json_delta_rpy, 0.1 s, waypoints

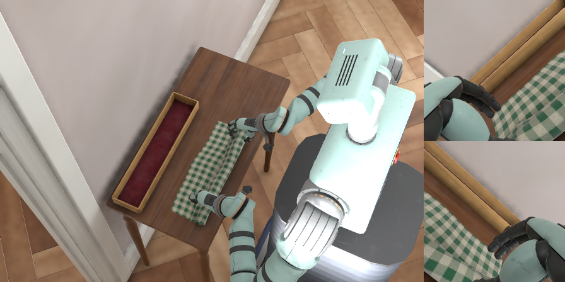R 376 -127 67, 19 10 -98, 98 -2 19, 39, tips 12 14 105, 18 65 105, 3 65 105. L 375 133 68, 20 -9 -98, -98 -3 -20, 39, tips 13 -14 104, 18 -65 105, 4 -65 105. Base. Camera 7 743 1797, 23 -42 -88, -90 -44 -2

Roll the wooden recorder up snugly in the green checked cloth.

{"right": {"position": {"x": -44.2, "y": 28.7, "z": -6.0}, "rotation": {"roll": 4.6, "pitch": -8.1, "yaw": -1.1}, "grip": 0.49, "thumb": {"thumb_x": 0.1, "thumb_y": -0.7, "thumb_z": 0.0}, "index": {"index_x": 0.0, "index_y": 0.3, "index_z": 0.0}, "middle": {"middle_x": 0.0, "middle_y": 0.3, "middle_z": 0.0}}, "left": {"position": {"x": -45.4, "y": -29.1, "z": -6.1}, "rotation": {"roll": -4.6, "pitch": -8.2, "yaw": 1.1}, "grip": 0.49, "thumb": {"thumb_x": 0.1, "thumb_y": 0.7, "thumb_z": 0.0}, "index": {"index_x": 0.0, "index_y": -0.3, "index_z": 0.0}, "middle": {"middle_x": 0.0, "middle_y": -0.3, "middle_z": 0.0}}, "base": {"forward": 0.7, "left": 0.8, "turn_left": 0.0}}
